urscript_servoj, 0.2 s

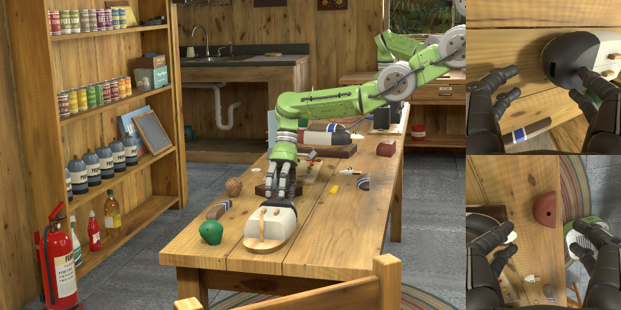R joints 60 -2 83 19 138 123 -87, 320 -607 970, 0 0 -100, -97 26 0, 79, tips 19 -48 147, 18 48 147, -18 47 147, -18 -48 147. L joints -15 48 0 34 123 100 68, 657 150 863, 10 42 -90, 16 89 43, 79, tips 18 54 147, 18 -42 147, -18 -42 147, -18 47 146. Torso joints 784. Base. Camera 509 1769 1375, 16 -96 -23, -99 -16 -4
servoj([1.0447, -0.0410, 1.4464, 0.3250, 2.4021, 2.1428, -1.5221]) # right
rq_move(95) # right
set_thumb([0.019, -0.048, 0.147]) # right
set_index([0.018, 0.048, 0.147]) # right
set_middle([-0.018, 0.047, 0.147]) # right
set_ring([-0.018, -0.048, 0.147]) # right
servoj([-0.2688, 0.8343, -0.0034, 0.5974, 2.1524, 1.7532, 1.1792]) # left
rq_move(95) # left
set_thumb([0.018, 0.054, 0.147]) # left
set_index([0.018, -0.042, 0.147]) # left
set_middle([-0.018, -0.042, 0.147]) # left
set_ring([-0.018, 0.047, 0.146]) # left
set_torso([0.784])
set_base([0.000, 0.000, 0.0000])

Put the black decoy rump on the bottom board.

servoj([1.0444, -0.0401, 1.4439, 0.3251, 2.4030, 2.1408, -1.5206]) # right
rq_move(94) # right
set_middle([-0.018, 0.048, 0.147]) # right
servoj([-0.2641, 0.7935, 0.0385, 0.6428, 2.1384, 1.8057, 1.1315]) # left
rq_move(109) # left
set_thumb([0.018, 0.045, 0.147]) # left
set_ring([-0.018, 0.045, 0.146]) # left
set_base([0.000, 0.000, -0.0005])
